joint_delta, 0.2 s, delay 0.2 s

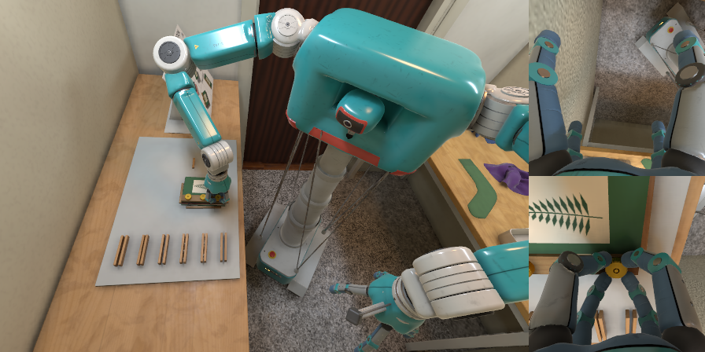R joints 51 62 -85 112 61 -63 -9, 348 -292 51, 1 0 -100, 23 97 0, 19, tips 0 -17 123, 16 0 123, 0 16 123, -17 0 123. L joints 97 46 -94 83 -73 76 -37, 518 180 298, 0 0 -100, 0 -100 0, 126, tips 0 73 123, 73 0 123, 0 -73 123, -73 0 123. Torso joints 607. Base. Camera 714 -18 793, -57 -20 -79, -48 87 13

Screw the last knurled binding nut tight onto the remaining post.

R499500499498499501499508t500496500i504500499m500504500r497500500 L500499500499500500500500 B500500500
